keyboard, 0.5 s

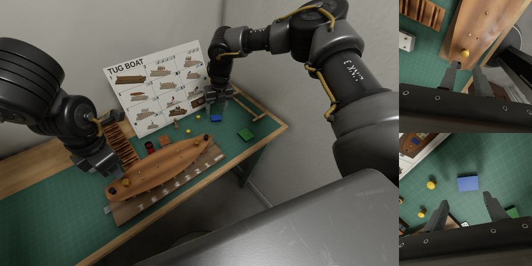R 74 520 535, -1 100 -1, 97 1 24, 66. L -227 412 196, 1 100 0, 76 -1 -65, 31. Base. Camera 599, 0 79 61, 100 0 0

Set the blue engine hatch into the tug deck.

R> d5 f35 w10 e5
